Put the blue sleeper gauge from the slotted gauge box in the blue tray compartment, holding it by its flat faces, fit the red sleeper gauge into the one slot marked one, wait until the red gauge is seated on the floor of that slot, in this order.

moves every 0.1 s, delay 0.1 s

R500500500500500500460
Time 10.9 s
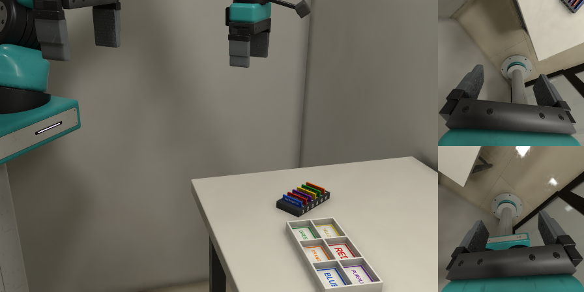C522 R456529409499600500459500409094 L516549487500600500459500409094

R505503501500501500460
R513509503500502499460
R524516506500503498460
R533522509500504496460
R539526511500505496460
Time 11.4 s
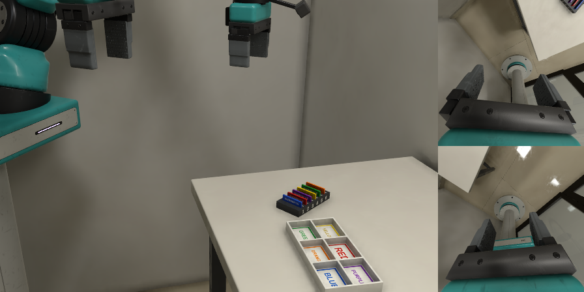C522 R466535412503600500455501411056 L516549487500600500459500409094

R540526511501505496460
R541527511501505495462
R542527511500506495500
R542528511500506496500
R542528511501505496500
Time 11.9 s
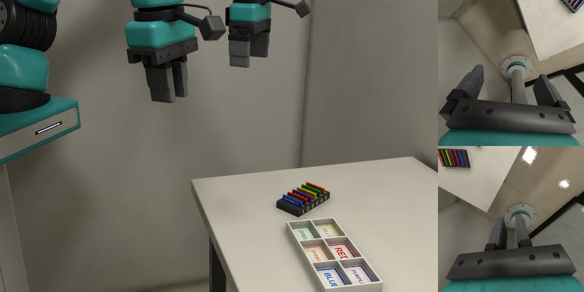C522 R486549418509600500446505416015 L516549487500600500459500409094

R541526511501505495500
R542527511501506495500
R541528511501506495500
R541528511501505495500
R539528511501505496500
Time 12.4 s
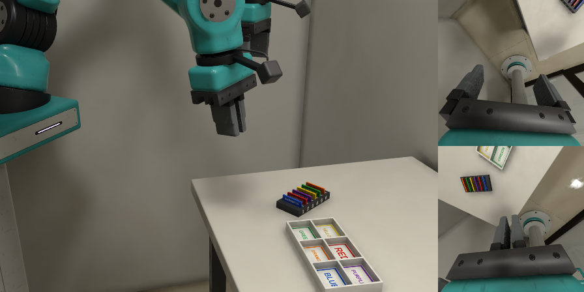C522 R508564424517599501439511422007 L516549487500600500459500409094

R539529510501505496500
R538531510501504495500
R535532509501504496500
R529532508501504497500
R521529506501503497500
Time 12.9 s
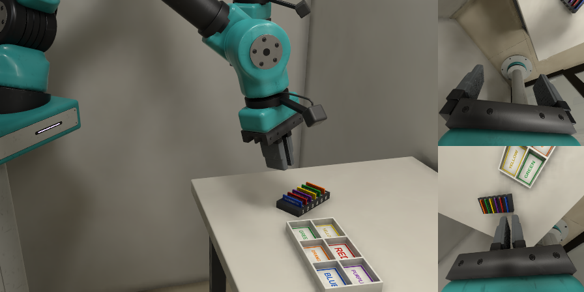C522 R528581430523597502433517428007 L516549487500600500459500409094

R514525503
R506517501
R502510500500500499500
R500505500
hold
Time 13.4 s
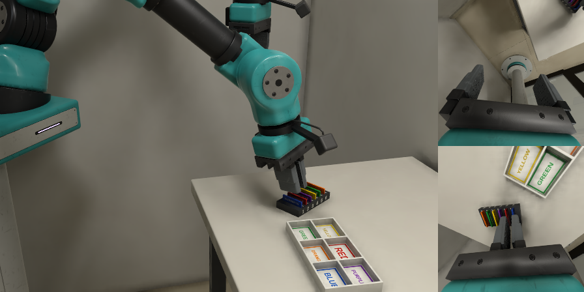C522 R533591431525597502432519429007 L516549487500600500459500409094

hold
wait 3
R500503500
R499505500499501500500
R499506500
R499505500
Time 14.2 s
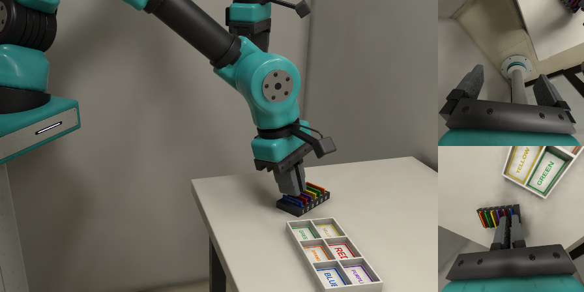C522 R533593431525597501431519430007 L516549487500600500459500409094

R499505500
R499504500
R500504499
R500503499
R499502499
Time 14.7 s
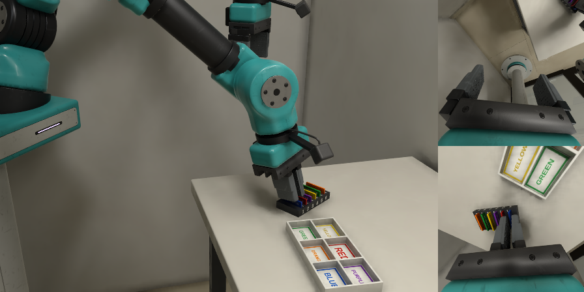C522 R533595431526597501431519430007 L516549487500600500459500409094

R499501499500500501500
R500501499497500504500
R500502500494500506500
R500502501492500507500
R500502501492500508500
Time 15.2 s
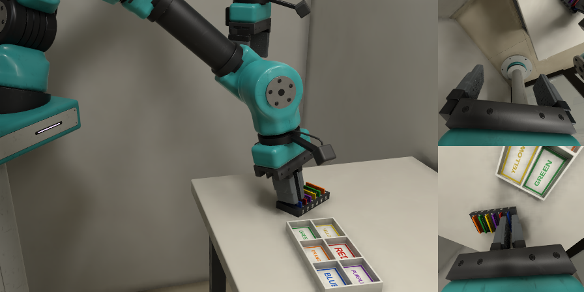C522 R533596430521598496431512429007 L516549487500600500459500409094

R501502502494500506500
R502501502497500503500
hold
hold
hold
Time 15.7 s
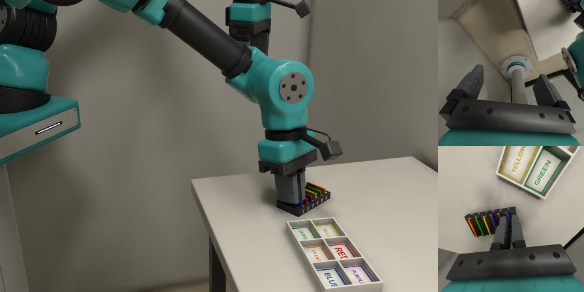C522 R533596431512598488430500428007 L516549487500600500459500409094

R500500500500500500493
hold
hold
hold
hold
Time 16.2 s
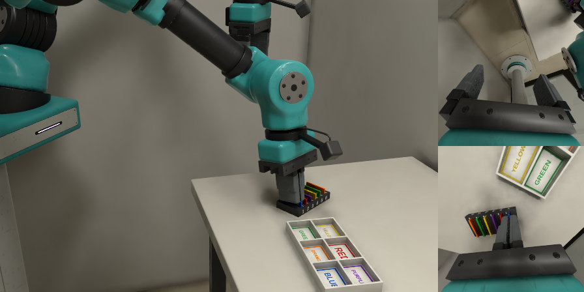C522 R533597431512598488430500428002 L516549487500600500459500409094

hold
hold
hold
hold
hold
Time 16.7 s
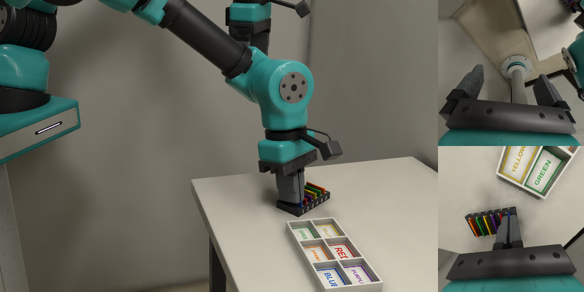C522 R533597431512598488430500429002 L516549487500600500459500409094

hold
hold
hold
hold
R500499500
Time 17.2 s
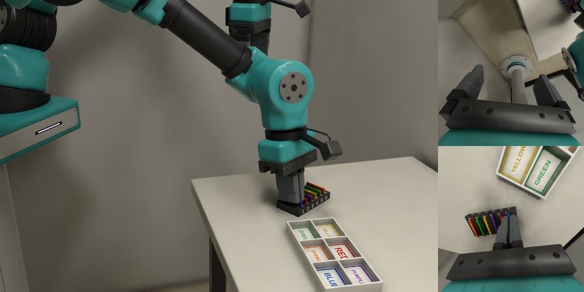C522 R533597431512598488430500428002 L516549487500600500459500409094

R500494500
R500487498
R501479492
R502475484500501500500
R504478468500502500500
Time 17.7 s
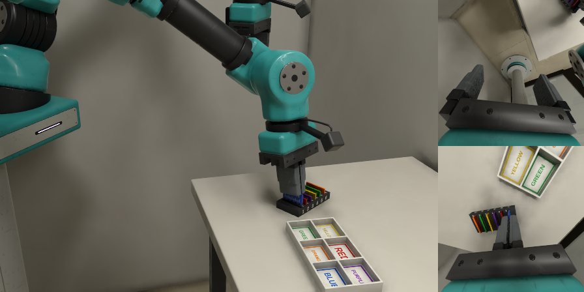C522 R533590429512598488430500429002 L516549487500600500459500409094

R506486455500503500500
R506493448500503500500
R507497447500502500500
R507500446500503500500
R506502449499503500500
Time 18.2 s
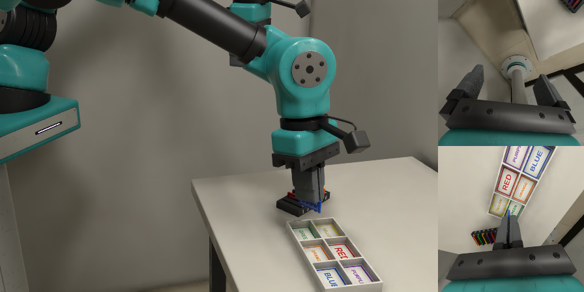C522 R537584403512599488427500432002 L516549487500600500459500409094

R506504453499502500500
R505506461500502500500
R503508474
R501508487
R501506495
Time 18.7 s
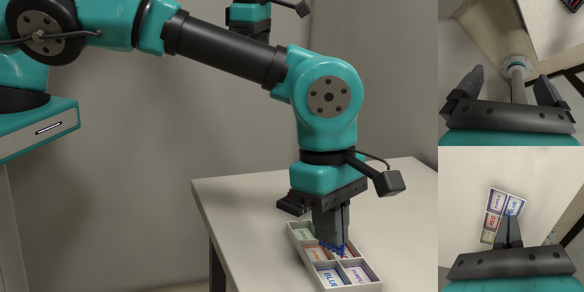C522 R540586384511599488424500435002 L516549487500600500459500409094

R501503498
R501501500
hold
hold
hold
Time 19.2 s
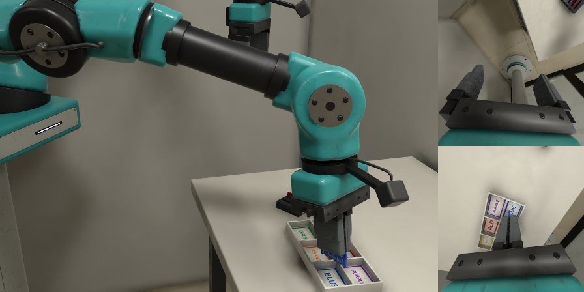C522 R540588382511599487424500435002 L516549487500600500459500409094

hold
R500509500
R500518500
R500519500
R500513499500501499500
R500509499
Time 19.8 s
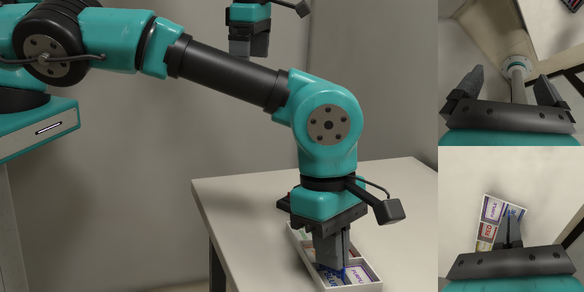C522 R540594382511599487424500435002 L516549487500600500459500409094

R500505500500500500500
R500502500
R500501500
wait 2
R500501500500500500510
R500501500500500500506
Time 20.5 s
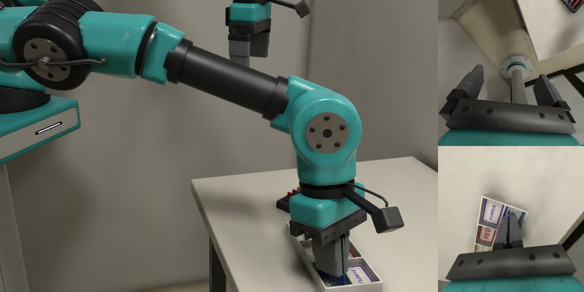C522 R540596382511599487424500435002 L516549487500600500459500409094

hold
hold
hold
hold
R500494500
R500487501
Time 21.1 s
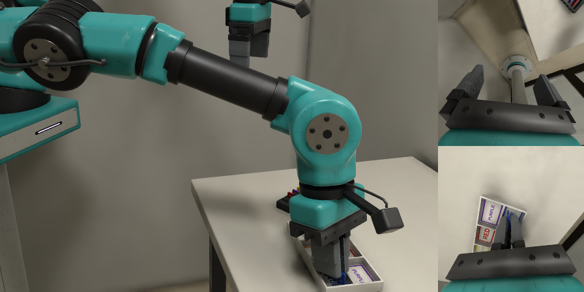C522 R540597382511599487424500435006 L516549487500600500459500409094

R499480507501500500500
R499477515502499500500
R499477529504498500500
R497484542506497500500
R496490549507497499500
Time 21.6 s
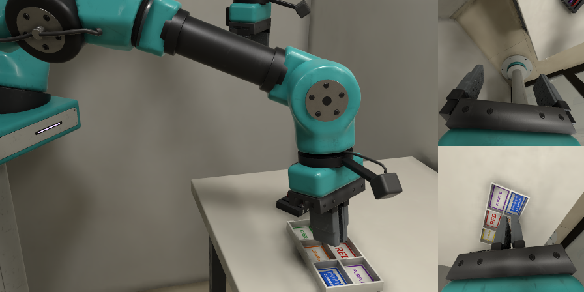C522 R540587389512599490425502434006 L516549487500600500459500409094

R497496550507497499500
R497500549507497500500
R496501550508497500500
R497504548508497499500
R497509545507498499500
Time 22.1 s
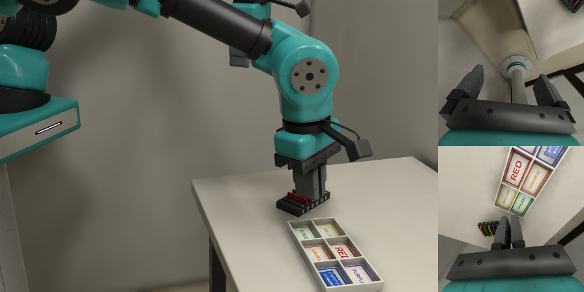C522 R537584416513599504429512431006 L516549487500600500459500409094

R497515537505498500500
R498519526504498500500
R499518514
R500513504
R500508500
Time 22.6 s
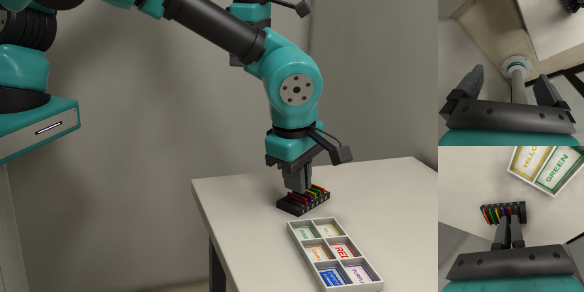C522 R536592434513598513431518430006 L516549487500600500459500409094

hold
hold
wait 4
R500503500
R500505501
R500505501
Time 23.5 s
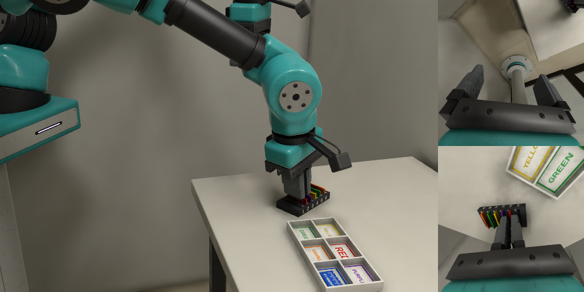C522 R536595434513598513431519430006 L516549487500600500459500409094

R500503500
R499502499
R499501499500500501500
R499501499497500504500
R500502500494500506500
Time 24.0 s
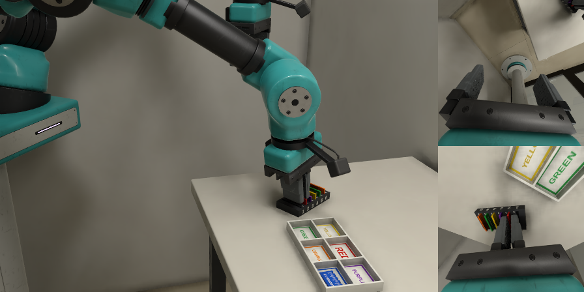C522 R535596433512598513431518430006 L516549487500600500459500409094

R500503500492500507500
R500504500492500508500
R501502501494500506500
R501501502497500503500
hold
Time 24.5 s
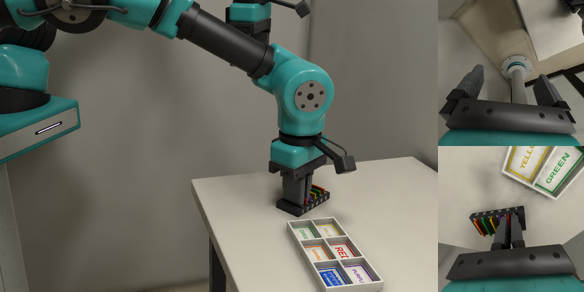C522 R535598434500600501430501428006 L516549487500600500459500409094

R500501500
R500501500500500500494
hold
R500500500
hold
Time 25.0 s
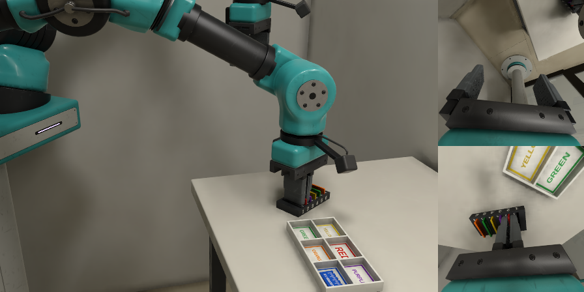C522 R536598434500600500430500429002 L516549487500600500459500409094

hold
hold
hold
R500493500
R500488500
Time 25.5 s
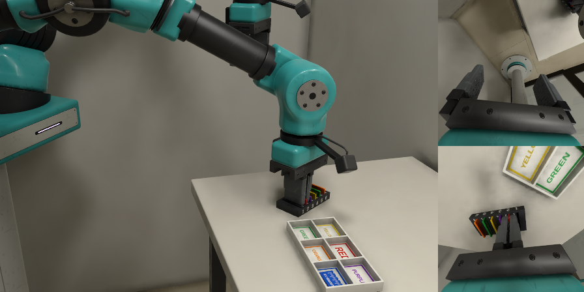C522 R536598434500600500430500429002 L516549487500600500459500409094

R498488497498500498500
R495493494496500497500
R494497494495500496500
R495501496496500497500
R498502498498500498500
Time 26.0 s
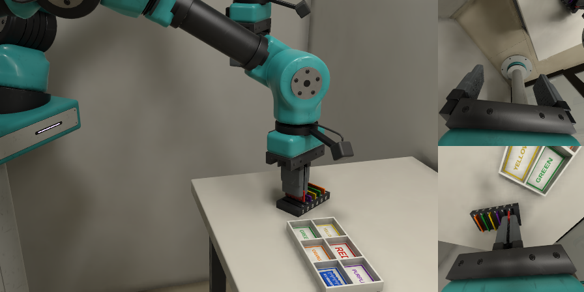C522 R534593432504600495430499429002 L516549487500600500459500409094

R500502499
hold
hold
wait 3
R499501500
R499503500501500500500
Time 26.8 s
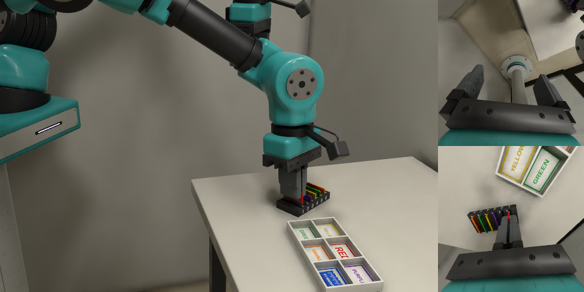C522 R533594431505600493430499429002 L516549487500600500459500409094

hold
R500502500
R500502501
R499502501
R499502500501500501500
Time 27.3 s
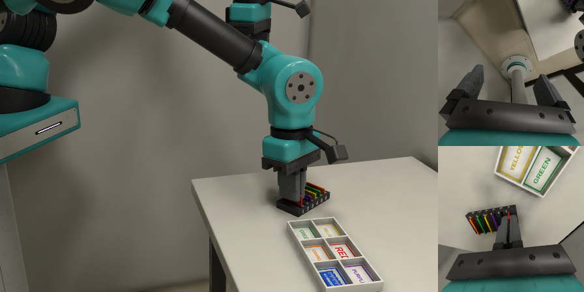C522 R533595431505600494430500429002 L516549487500600500459500409094

R500502499503500503500
R501503499504501504500
R501503500504500504500
R500504500
R500503500501500501500
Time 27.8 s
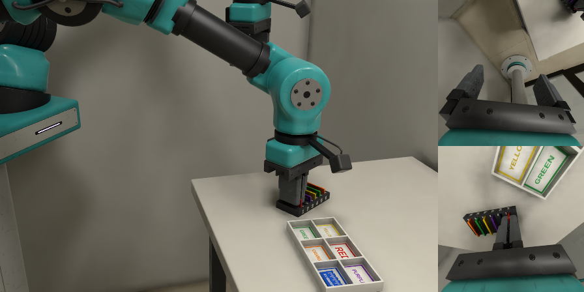C522 R533597431500600500430500429002 L516549487500600500459500409094

R500503500
R500503500
hold
hold
R500501500500500500510
hold
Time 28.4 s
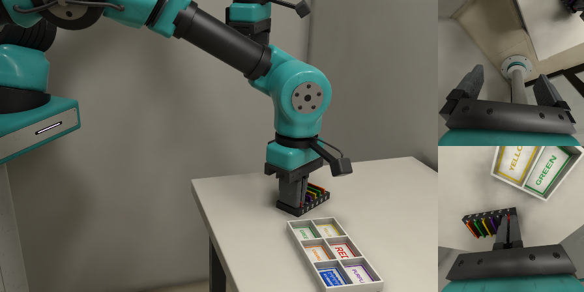C522 R533598431499600500430500429002 L516549487500600500459500409094

hold
hold
R500495500500500500533
R500487500
R500477500
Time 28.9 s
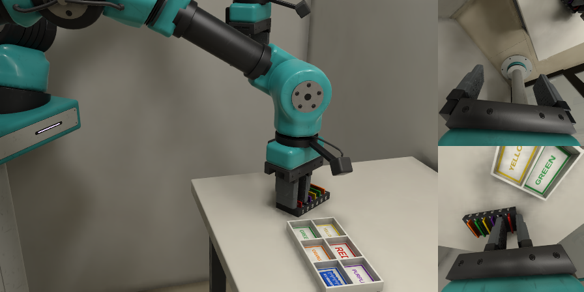C522 R533596431499600500430499429025 L516549487500600500459500409094

R500468500
R500463500
R500467500
R500473500
R500481500
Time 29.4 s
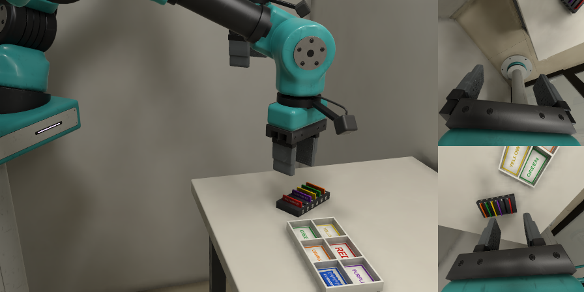C522 R533580431500600500430500429045 L516549487500600500459500409094

R500489500
hold
hold
hold
hold
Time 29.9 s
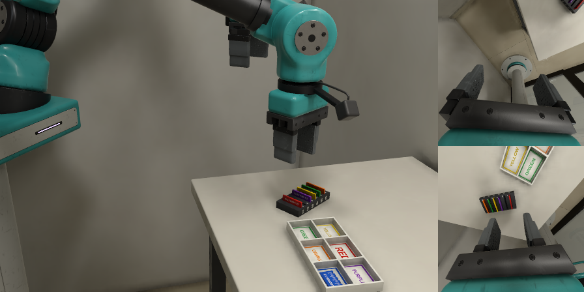C522 R533576431499600500430500429045 L516549487500600500459500409094

hold
hold
hold
hold
hold
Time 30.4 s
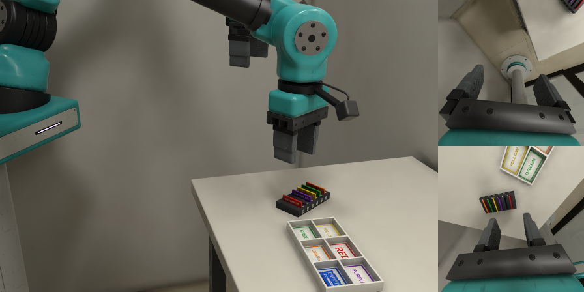C522 R533576431499600500430500429045 L516549487500600500459500409094

hold
hold
hold
hold
hold
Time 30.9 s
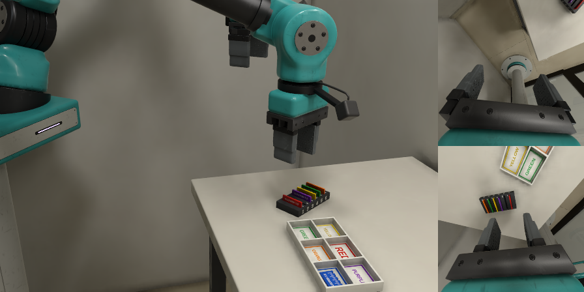C522 R533576431499600500430500429045 L516549487500600500459500409094

hold
hold
hold
hold
hold
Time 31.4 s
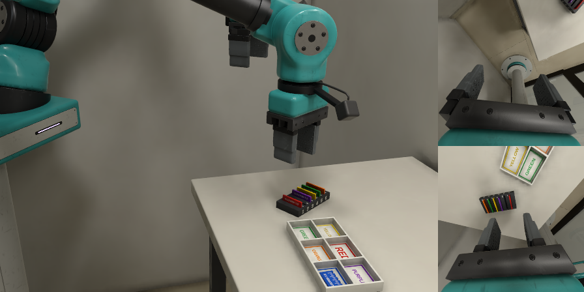C522 R533576431499600500430500429045 L516549487500600500459500409094

done
